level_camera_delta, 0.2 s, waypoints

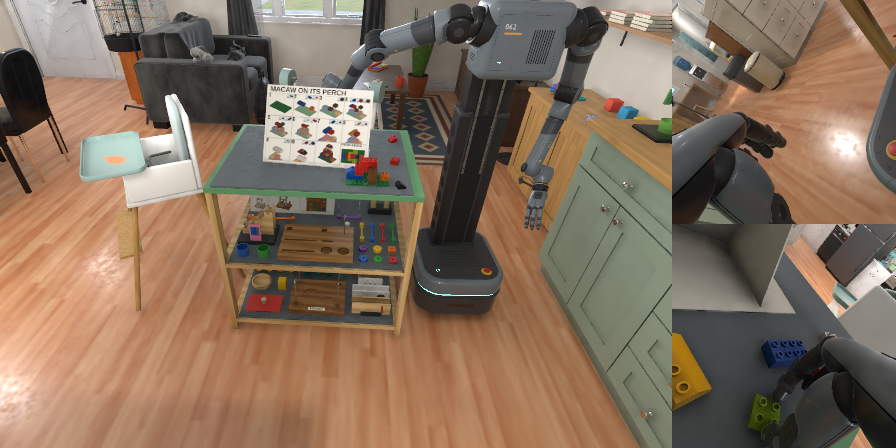R -93 693 1718, 1 100 1, -88 1 -47, 12, tips 18 24 124, 25 62 124, 6 44 65, -13 42 58. L 905 985 1412, 14 97 -20, 53 9 84, 96, tips 17 13 122, 29 -106 123, 6 -107 125, -18 -107 121. Base. Camera 1520, 1 59 81, 100 -2 0

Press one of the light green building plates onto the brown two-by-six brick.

R497503500500500500502t499499500i500503500m500500501r500500501 L499499500500500500500i500500500m500500500 B500500500
